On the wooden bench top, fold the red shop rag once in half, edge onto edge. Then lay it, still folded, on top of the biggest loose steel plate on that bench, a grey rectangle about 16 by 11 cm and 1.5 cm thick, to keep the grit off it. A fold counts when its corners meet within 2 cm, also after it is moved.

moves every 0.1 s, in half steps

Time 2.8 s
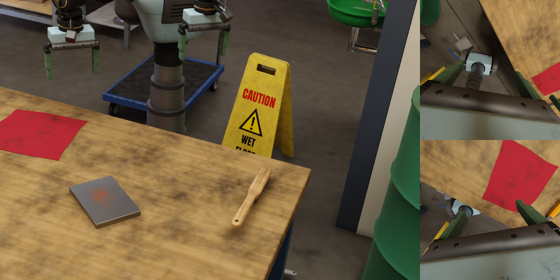C531 R424682621501600500409500458110e365621666 L510668633499600500409499459110e566622682

hold
R498500498
R491504495500496500500
R483512490498492498500
R474520485498486498500e483534510
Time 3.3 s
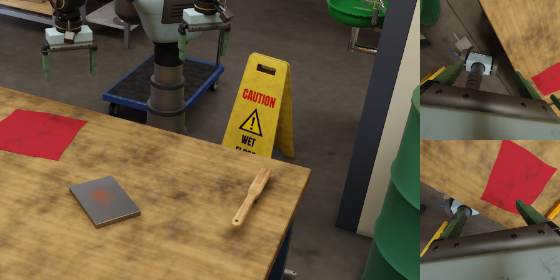C531 R423683620501600499410501456110e364624667 L510668633499600500409499459110e566622682

R468528479498478498500e483540510
R466536477498472498500e485550508
R467548475500464498500e486564503
R475556474500458498500e492572497
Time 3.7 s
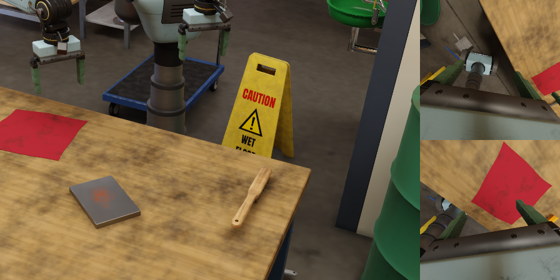C531 R416691615503600498421502438110e360635668 L510668633499600500409499459110e566623682

R487562475500454498500
R500562476500450500500e508572481
R510562477500448504500e515568474
R522554476498448504500e523558470
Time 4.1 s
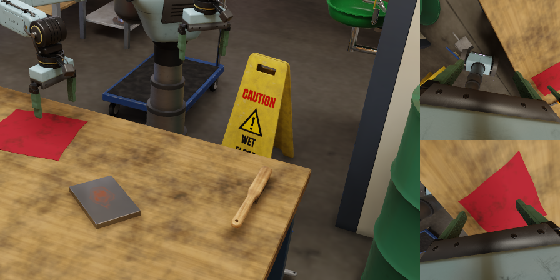C531 R415704609504600500448502414110e362650664 L510668633499600500409499459110e566622682

R526544479498450504500e527550469
R524536483500458504500e523534473
R521526486500468504500e522522476
R515514488498478504500
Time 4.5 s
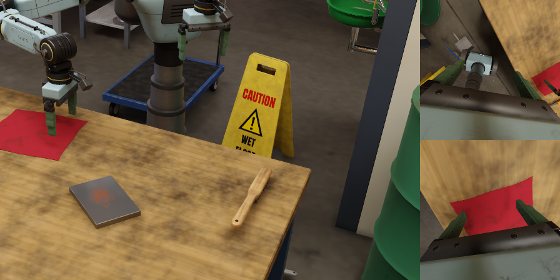C531 R420711606501600500475501403110e367658658 L510668633499600500409499459110e566623682

R508506495
R502502500500496500500
hold
hold
